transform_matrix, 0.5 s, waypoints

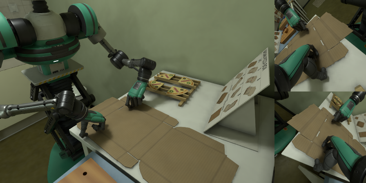R 447 -84 801, 0 -12 -99, 0 99 -12, 31, tips 19 14 110, 16 77 106, 6 43 75, -10 40 66, -21 39 59. L 446 184 801, 1 12 -99, 1 99 12, 31, tips 18 -13 111, 16 -76 107, 6 -44 75, -10 -40 66, -21 -39 60. Base. Camera 969 -350 1317, -60 62 -50, 74 67 -4
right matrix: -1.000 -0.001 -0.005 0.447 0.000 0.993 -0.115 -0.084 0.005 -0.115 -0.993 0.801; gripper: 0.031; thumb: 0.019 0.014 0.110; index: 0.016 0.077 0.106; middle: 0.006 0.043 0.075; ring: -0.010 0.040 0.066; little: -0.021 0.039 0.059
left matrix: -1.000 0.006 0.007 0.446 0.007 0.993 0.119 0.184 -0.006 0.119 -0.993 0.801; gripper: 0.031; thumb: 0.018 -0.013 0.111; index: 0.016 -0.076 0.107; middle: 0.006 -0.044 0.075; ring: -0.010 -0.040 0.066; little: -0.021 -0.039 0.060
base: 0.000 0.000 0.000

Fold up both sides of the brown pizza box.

right matrix: -1.000 -0.001 -0.011 0.445 0.001 0.988 -0.152 -0.073 0.011 -0.152 -0.988 0.802; gripper: 0.017; thumb: 0.016 0.020 0.108; index: 0.016 0.074 0.107; middle: 0.006 0.043 0.072; ring: -0.010 0.040 0.063; little: -0.021 0.040 0.057
left matrix: -1.000 0.006 0.003 0.445 0.006 0.988 0.152 0.174 -0.002 0.152 -0.988 0.802; gripper: 0.018; thumb: 0.015 -0.017 0.106; index: 0.016 -0.077 0.107; middle: 0.006 -0.044 0.074; ring: -0.010 -0.040 0.065; little: -0.021 -0.039 0.059
